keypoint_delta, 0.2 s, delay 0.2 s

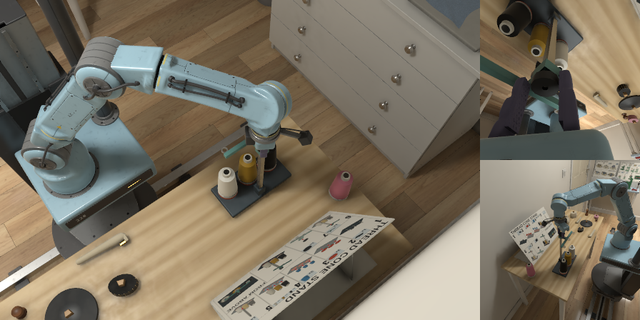R 48 947 521, 0 100 0, 6 0 -100, 37. Base. Camera 1228, -1 88 47, 100 1 0

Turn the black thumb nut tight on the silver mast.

R504500499487500498511500502 B500500500
